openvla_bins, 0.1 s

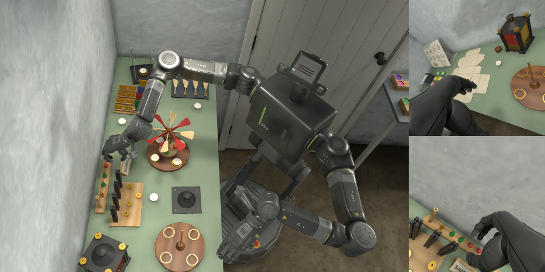R -359 93 1490, -9 57 81, -100 -3 -9, 31, tips 15 24 124, 24 70 125, 6 70 125, -10 40 66, -22 39 60. L 96 373 1267, -10 57 82, 74 -51 44, 96, tips 15 12 123, 21 -106 124, 4 -106 125, -13 -107 122, -28 -104 102. Base. Camera 1521, 10 -57 -81

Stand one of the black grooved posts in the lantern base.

127 134 132 128 128 128 84 128 128 128 128 128 128 128 128 128 128 128 128 128 128 128 128 128 128 128 128 128 255 128 128 128 128 128 128 128 128 128 128 128 128 128 128 128 128 128 128
